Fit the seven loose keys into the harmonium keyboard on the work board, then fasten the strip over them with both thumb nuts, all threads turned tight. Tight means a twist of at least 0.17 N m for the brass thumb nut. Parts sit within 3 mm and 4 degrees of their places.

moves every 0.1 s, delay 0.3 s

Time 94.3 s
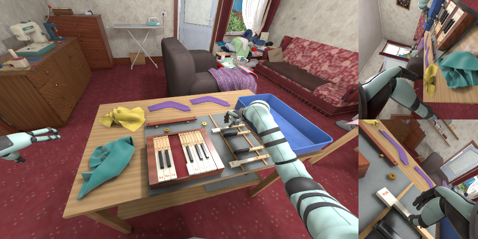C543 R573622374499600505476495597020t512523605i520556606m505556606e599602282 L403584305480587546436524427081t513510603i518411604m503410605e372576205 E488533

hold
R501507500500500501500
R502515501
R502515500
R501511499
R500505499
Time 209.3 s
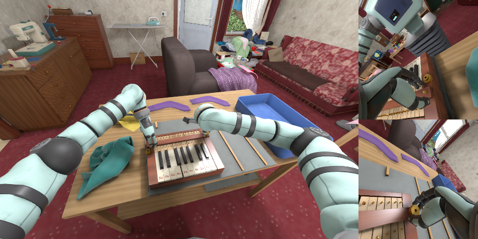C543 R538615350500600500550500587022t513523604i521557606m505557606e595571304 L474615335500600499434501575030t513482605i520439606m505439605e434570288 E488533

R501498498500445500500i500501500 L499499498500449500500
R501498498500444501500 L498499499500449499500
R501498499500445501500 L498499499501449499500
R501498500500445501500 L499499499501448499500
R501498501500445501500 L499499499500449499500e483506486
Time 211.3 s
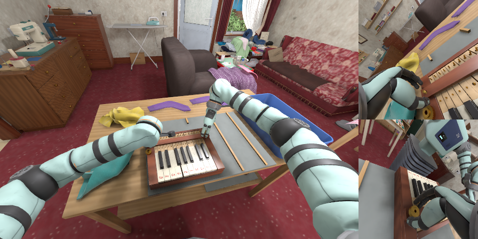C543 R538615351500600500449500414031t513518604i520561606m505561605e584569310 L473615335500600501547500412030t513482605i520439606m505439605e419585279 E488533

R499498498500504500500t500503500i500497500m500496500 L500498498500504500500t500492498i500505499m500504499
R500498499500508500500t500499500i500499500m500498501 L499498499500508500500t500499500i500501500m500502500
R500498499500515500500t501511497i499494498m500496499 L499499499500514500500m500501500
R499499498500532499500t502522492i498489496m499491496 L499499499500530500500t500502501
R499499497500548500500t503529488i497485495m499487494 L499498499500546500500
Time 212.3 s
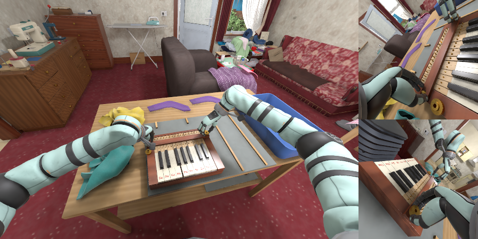C543 R538615350502600500402502480016t510525604i520553605m505554604e600572301 L473615334499600499471499404015t513475605i520447606m505447605e406583273 E488533

R499499498501557501500t506515495i498492497m499495498 L500498500500554498500
R498498498501557501500t506512497i498493498m500496499e497503502 L500498500499554498500
R498498498501558501500t505511497 L500498499499553499500
R498499499501558501500m500495498 L501497499500554500500
R498498499501558500500 L501497499500554500500
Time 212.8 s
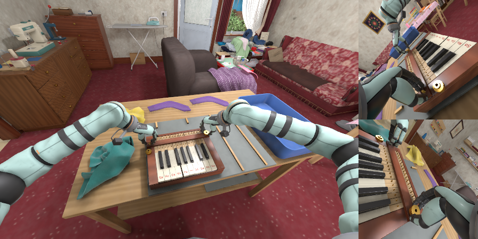C543 R538615350502600499437502577017t511525604i520554605m505555605e614566291 L473616335499600500403500474015t513475605i520447606m505447605e404580274 E488533

R498498499500558499500t504513496i499491497 L501498498499554500500
R498498499501554499500t504515495i499489497m500494498 L500498498500550500500
R498497499501533498500t504517494m500493497 L500497498500531501500
R498497499501511498500t504518493i498488496 L500497497500511501500
Rt504518494
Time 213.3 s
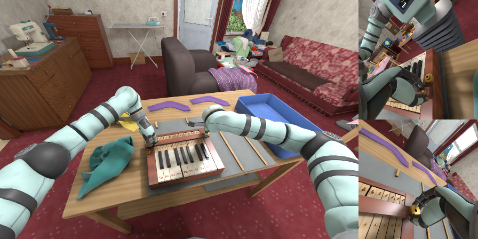C543 R538616350499600499540502592017t512525604i520554605m505555605e601571300 L473616335501600500427501568015t513475605i520447606m505447605e426572286 E488533

Ri498489496
hold
Rt505517495m500494498
hold
Rt505515495i497490497 L499499499
Ri497491497m500495498
Rt505514496
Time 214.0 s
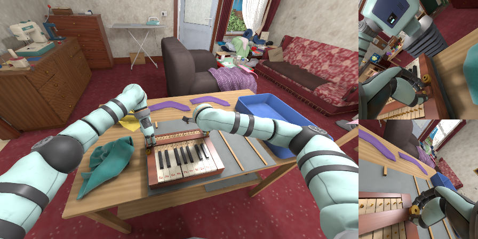C543 R538615350500600500557500582016t512525604i521554605m505554604e594571304 L473615335501600500441501581015t513475605i520447606m505447605e435569289 E488533

hold
Rt505515495i499490497
Rt502508498i500495499m500497499 Lt500505500i500495500m500495500
Rt499500500i499500500m500499500 L498499497t500508500i500492500m500492500
R498498499500498500500t500499500i499501500m500501500 L498499497500498500500
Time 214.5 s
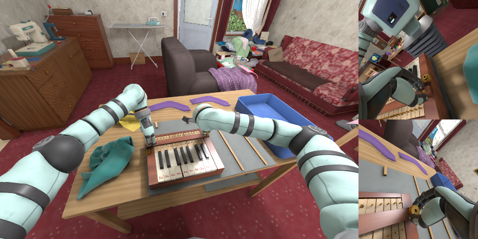C543 R538615351500600500557500582017t512525604i519554605m505555605e594571304 L473615335500600500441501581015t513475605i520447606m505447605e435568289 E488533

R498498499500496500500t500498500i499502500m500502500 L499498498500496500500
R499498499500490500500t501498500i500502500m500502500 L499498498500490500500
R500498499500480500500t501497500i500502500m500503500 L499498498500480500500
R500499498500468500500t501496500i501504500m500505500 L499498498500469500500
R499499497499456500500m500503500 L498498498500458500500
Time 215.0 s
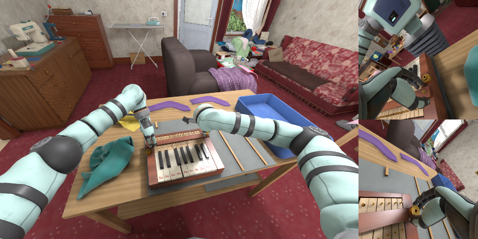C543 R537615351500600500553500585022t511523604i519557606m505557605e595571304 L473615335500600499437501577030t513482605i520439606m505439605e434569289 E488533

R500498498500447500500t500497500 L498498499501451500500
R501498498501444500500 L499499499501449499500
R501498498500445501500t500499500 L499499498501448499500
R501498499499445501500 L498498499500448499500
R501498500500445501500 L499499499500449499500
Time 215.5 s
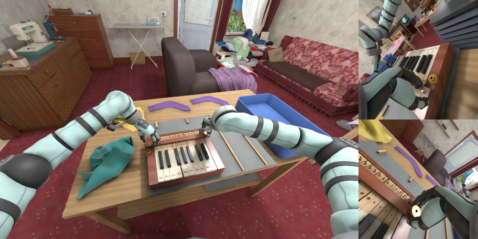C543 R538616350501600499479501598030t512518604i520561606m505561605e608571295 L473615335499600500401499516031t513482605i520439606m505439605e416576281 E488533

R501498501500445501500 L500499498501449499500e487503489
R500498500499445501500 L500499498501449499500
R499498499499445501500 L500498499501449500500
R499498499499444501500 L500498498501449500500
R499498499499444500500 L500498499501449500500
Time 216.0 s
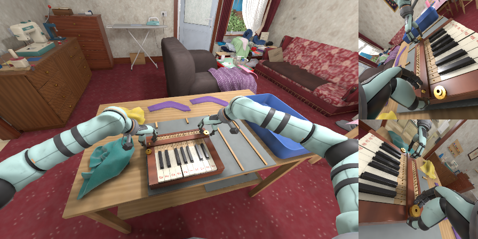C543 R538616351502600500405502530031t512518604i520561606m505561605e612568292 L473616335500600499432499427031t513482605i520439606m505439605e401579272 E488533

R499498499499444500500 L500498499500448500500
R499497499500444499500 L500498498500448501500
R499497499500457499500 L500497499501460502500
R499497499500480499500 L500498499501482502500
L500498498
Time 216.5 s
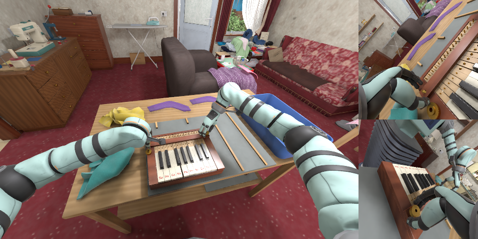C543 R538616351499600500427499432031t512518604i520561606m505561605e593571305 L473616335502600499523499403031t513482605i520439606m505439605e409580276 E488533

R500497498500499499500 L500498498500499501500
R500498498
hold
R499499498t500505500i500494500m500495500 L499498498500501500500t500493500i500506500m500505500
R499499497500501500500
